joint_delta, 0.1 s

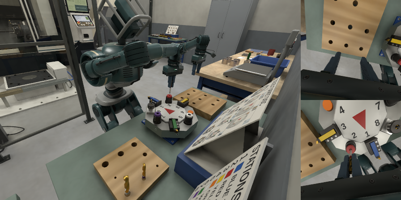R joints 113 0 -93 95 -67 85 -64, 334 93 1005, 0 0 -100, -39 -92 0, 7. L joints 102 70 -78 111 103 -110 35, 387 338 1038, -1 0 -100, -13 -99 0, 53. Torso joints 336. Base. Camera 687 -593 1350, -51 69 -51, 79 61 4

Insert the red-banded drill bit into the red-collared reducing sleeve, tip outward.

R498496499501495497505493 B500500500
